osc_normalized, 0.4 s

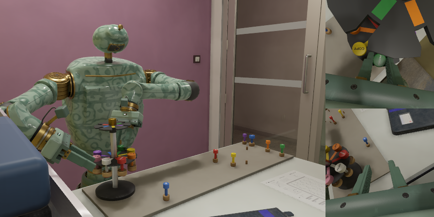R 657 -316 192, 27 76 -60, 94 -34 0, 36. L 477 -131 159, 29 -41 -87, -82 -58 0, 26. Base. Camera 1327 -560 458, -80 58 -18, 59 81 -1

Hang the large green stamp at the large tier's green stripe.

[0.000, 0.000, 0.000, 0.000, 0.000, 0.000, 0.34, 0.183, 0.077, -0.001, 0.009, 0.006, -0.365, 0.55, 0.000, 0.000, 0.000]
